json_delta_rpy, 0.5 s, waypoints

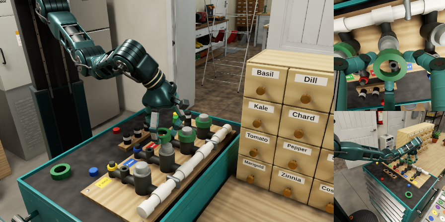R 675 60 117, -1 0 -100, -43 -90 1, 51, tips 0 -32 152, 30 17 152, -30 17 152. Base. Camera 1226 -330 504, -73 54 -42, 61 79 -4

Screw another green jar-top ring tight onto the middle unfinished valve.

{"arm": {"position": {"x": 16.7, "y": 3.6, "z": -3.5}, "rotation": {"roll": 0.2, "pitch": -0.5, "yaw": 1.5}, "grip": 0.25, "thumb": {"thumb_x": 0.0, "thumb_y": 14.1, "thumb_z": -5.1}, "index": {"index_x": -19.1, "index_y": -10.5, "index_z": -7.3}, "middle": {"middle_x": 19.1, "middle_y": -10.5, "middle_z": -7.3}}, "base": {"forward": 0.1, "left": 0.0, "turn_left": 0.0}}
